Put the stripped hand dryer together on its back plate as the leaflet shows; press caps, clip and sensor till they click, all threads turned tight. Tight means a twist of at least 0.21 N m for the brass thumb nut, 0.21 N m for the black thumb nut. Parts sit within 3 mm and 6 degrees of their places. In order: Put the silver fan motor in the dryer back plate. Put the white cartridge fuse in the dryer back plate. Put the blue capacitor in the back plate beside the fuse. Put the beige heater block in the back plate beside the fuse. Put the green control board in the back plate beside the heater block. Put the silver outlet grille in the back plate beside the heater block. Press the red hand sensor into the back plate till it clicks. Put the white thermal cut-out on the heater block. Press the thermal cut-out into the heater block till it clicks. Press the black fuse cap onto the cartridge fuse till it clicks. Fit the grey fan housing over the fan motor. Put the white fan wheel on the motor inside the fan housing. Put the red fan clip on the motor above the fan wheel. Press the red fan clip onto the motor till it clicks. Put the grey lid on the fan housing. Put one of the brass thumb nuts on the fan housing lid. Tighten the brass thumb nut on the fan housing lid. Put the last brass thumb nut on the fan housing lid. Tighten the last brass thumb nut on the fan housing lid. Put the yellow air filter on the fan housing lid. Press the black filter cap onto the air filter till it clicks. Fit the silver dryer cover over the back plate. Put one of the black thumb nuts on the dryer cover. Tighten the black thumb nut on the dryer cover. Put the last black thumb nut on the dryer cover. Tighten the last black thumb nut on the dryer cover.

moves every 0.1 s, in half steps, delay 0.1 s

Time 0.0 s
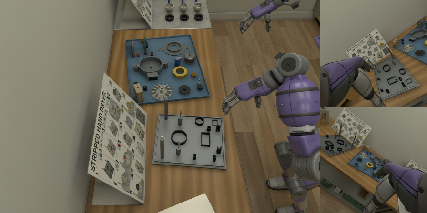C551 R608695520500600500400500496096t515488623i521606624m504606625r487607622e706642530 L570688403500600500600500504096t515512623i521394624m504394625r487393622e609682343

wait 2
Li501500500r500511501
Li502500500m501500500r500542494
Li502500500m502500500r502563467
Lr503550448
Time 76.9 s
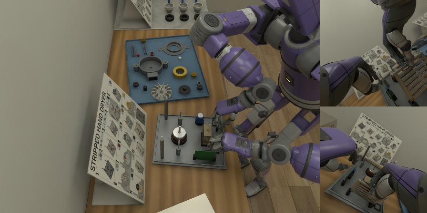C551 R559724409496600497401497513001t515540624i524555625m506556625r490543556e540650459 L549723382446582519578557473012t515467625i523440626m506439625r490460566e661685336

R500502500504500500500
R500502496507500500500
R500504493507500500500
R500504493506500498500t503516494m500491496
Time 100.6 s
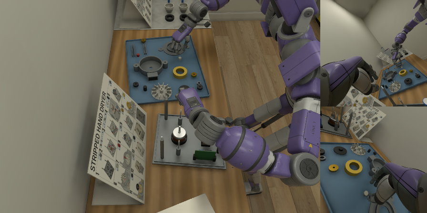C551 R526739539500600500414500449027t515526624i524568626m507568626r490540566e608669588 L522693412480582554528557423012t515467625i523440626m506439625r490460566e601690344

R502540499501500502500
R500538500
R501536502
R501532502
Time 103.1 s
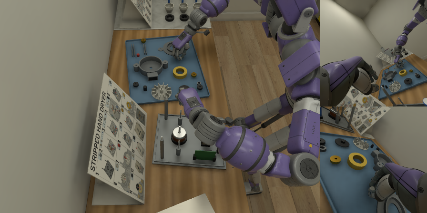C551 R526751539500600501414500449008t516535624i524558625m506558625r490540560e605672587 L522693412480582554528557423012t515467625i523440626m506439625r490460566e601690344

R507444455
R513448416500498500500e479488497
R517454385r500501499e451488486
R520458374499498498500
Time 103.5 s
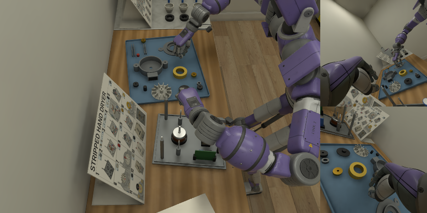C551 R528740530499600500414500449008t516535624i524558625m506558625r490542557e604670587 L522693412480582554528557423012t515467625i523440626m506439625r490460566e601690344

R522462370499498498500
R521464368499496498500
R520466371
R520468371e398490439
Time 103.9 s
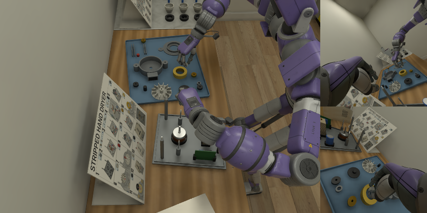C551 R532732504500600500415500447008t516535624i524558625m506558625r490542556e589668581 L522693412480582554528557423012t515467625i523440626m506439625r490460566e601690344

R521470368497498499500e393484421
R519472369
R520476371500498500500t499509497r500501500
R521478366500498500500
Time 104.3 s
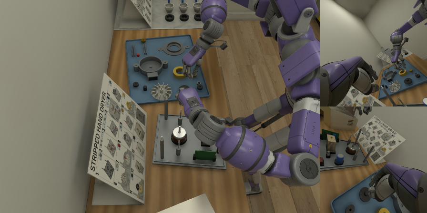C551 R536726478500600500416500446008t516535624i524558625m506558625r490543556e568666566 L522693412480582554528557423012t515467625i523440626m506439625r490460566e601690344

R521482368498498501500e421492372
R521484368498496501500e435490368
R521486368e449492364
R521488368e463498363
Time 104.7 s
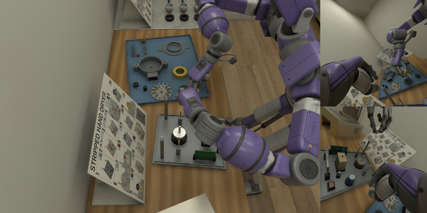C551 R540722451500600500416500445008t515535624i523558625m506558625r490543556e551665540 L522693412480582554528557423012t515467625i523440626m506439625r490460566e601691344

R521490366497498499500e477500359
R521492368e489500367
R520498378498498501500e500510377
R516512398498498501500e507542399
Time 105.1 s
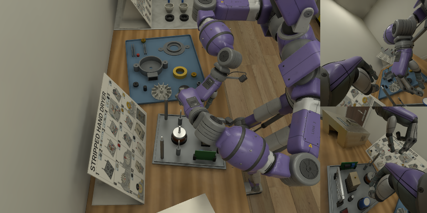C551 R544720423501600499417500444008t515535624i523558625m506558625r490543556e546664512 L522693412480582554528557423012t515467625i523440626m506439625r490460566e601690344

R508530438e509566442
R502544477e507570481
R500532500e504544500
Re502520503
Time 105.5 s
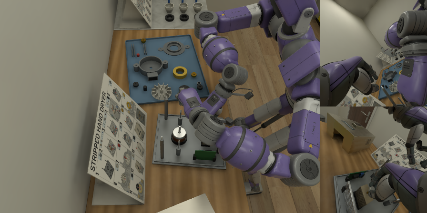C551 R547725409501600499418500443008t515535624i523558625m506558625r490543556e547674498 L522693412480582554528557423012t515467625i523440626m506439625r490460566e601690344

hold
hold
R500502500
hold
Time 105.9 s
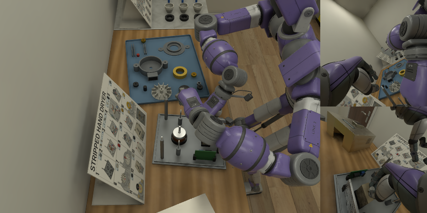C551 R547727410500600498418499443008t515535624i523558625m506558625r490543556e547677498 L522693412480582554528557423012t515467625i523440626m506439625r490460566e601690344

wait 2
R500504500
R500508500501500502500
R500508500
R500506500e502518499
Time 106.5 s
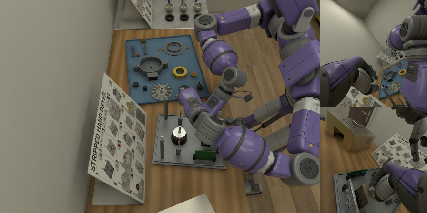C551 R547728410500600499418499443008t515535624i523558625m506558625r490543556e547677498 L522693412480582554528557423012t515467625i523440626m506439625r490460566e601690344

R500506500e503526501
R500508500e504526502
R500508500e504518500
Re503508501
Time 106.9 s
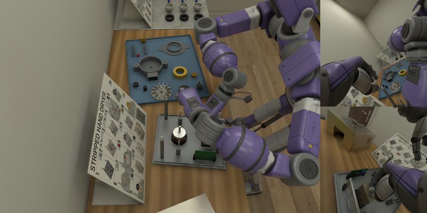C551 R547729409500600499418499443008t515535624i523558625m506558625r490543556e548681498 L522693412480582554528557423012t515467625i523440626m506439625r490460566e601691344

R500504500
hold
hold
hold
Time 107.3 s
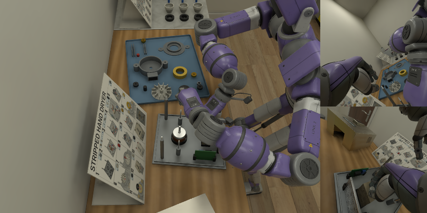C551 R547730409500600499418499443008t515535624i523558625m506558625r490543556e548683498 L522693412480582554528557423012t515467625i523440626m506439625r490460566e601690344

hold
Rt500515495i499492497m500492496
Rt500514495
Rt500505499i499498499m500497499
Rt500499500i499501500m500501500
